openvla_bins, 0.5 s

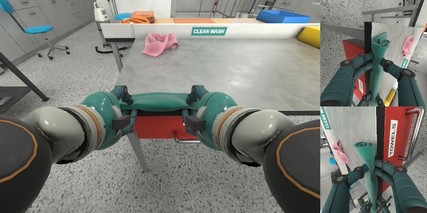R 76 6 284, -10 -15 98, 0 99 15, 8, tips 0 -19 145, 12 7 146, -12 7 145. L -79 8 286, 11 -13 99, 0 -99 -13, 8, tips 0 19 145, 12 -6 146, -12 -6 145. Base. Head 0 48. Camera 1036, 0 -67 -74

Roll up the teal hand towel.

128 124 126 119 129 129 0 128 128 128 128 128 128 128 128 128 128 124 126 118 128 128 0 128 128 128 128 128 128 128 128 128 128 128 128 128 128
